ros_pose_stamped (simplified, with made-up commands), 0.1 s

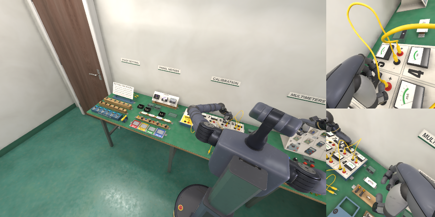R 471 -246 372, -8 19 -98, 93 38 0, 13, tips 17 27 107, 17 67 108, 6 43 74, -10 40 66, -22 40 59. L 636 132 85, -13 -19 -97, -82 57 0, 7, tips 17 -31 106, 18 -63 108, 6 -43 74, -10 -41 65, -22 -39 59. Base. Camera -522 150 1040, 64 42 -64, 56 -82 3
right_pose: {position: {x: 0.4712, y: -0.2459, z: 0.3719}, orientation: {x: -0.554, y: -0.826, z: -0.058, w: 0.088}}
right_gripper: {position: 0.0133}
right_thumb: {thumb_x: 0.0168, thumb_y: 0.0269, thumb_z: 0.1065}
right_index: {index_x: 0.0173, index_y: 0.0669, index_z: 0.1078}
right_middle: {middle_x: 0.0059, middle_y: 0.0434, middle_z: 0.0739}
right_ring: {ring_x: -0.0098, ring_y: 0.0403, ring_z: 0.0661}
right_little: {little_x: -0.0215, little_y: 0.0395, little_z: 0.0594}
left_pose: {position: {x: 0.6356, y: 0.1320, z: 0.0845}, orientation: {x: 0.463, y: -0.879, z: 0.056, w: 0.104}}
left_gripper: {position: 0.0066}
left_thumb: {thumb_x: 0.0173, thumb_y: -0.0314, thumb_z: 0.1063}
left_index: {index_x: 0.0178, index_y: -0.0629, index_z: 0.1076}
left_middle: {middle_x: 0.0063, middle_y: -0.0430, middle_z: 0.0738}
left_ring: {ring_x: -0.0101, ring_y: -0.0409, ring_z: 0.0649}
left_little: {little_x: -0.0218, little_y: -0.0389, little_z: 0.0593}
base: {forward: 0.0000, left: 0.0000, turn_left: 0.000}

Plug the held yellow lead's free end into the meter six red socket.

right_pose: {position: {x: 0.4710, y: -0.2460, z: 0.3720}, orientation: {x: -0.554, y: -0.826, z: -0.058, w: 0.088}}
right_gripper: {position: 0.0128}
right_index: {index_x: 0.0173, index_y: 0.0667, index_z: 0.1078}
right_middle: {middle_x: 0.0058, middle_y: 0.0438, middle_z: 0.0736}
right_ring: {ring_x: -0.0098, ring_y: 0.0402, ring_z: 0.0658}
right_little: {little_x: -0.0215, little_y: 0.0396, little_z: 0.0592}
left_pose: {position: {x: 0.6355, y: 0.1319, z: 0.0847}, orientation: {x: 0.463, y: -0.879, z: 0.056, w: 0.104}}
left_gripper: {position: 0.0000}
left_thumb: {thumb_x: 0.0174, thumb_y: -0.0358, thumb_z: 0.1063}
left_index: {index_x: 0.0178, index_y: -0.0584, index_z: 0.1076}
left_middle: {middle_x: 0.0062, middle_y: -0.0432, middle_z: 0.0736}
left_ring: {ring_x: -0.0101, ring_y: -0.0405, ring_z: 0.0657}
left_little: {little_x: -0.0215, little_y: -0.0389, little_z: 0.0593}
base: {forward: 0.0001, left: 0.0000, turn_left: -0.001}
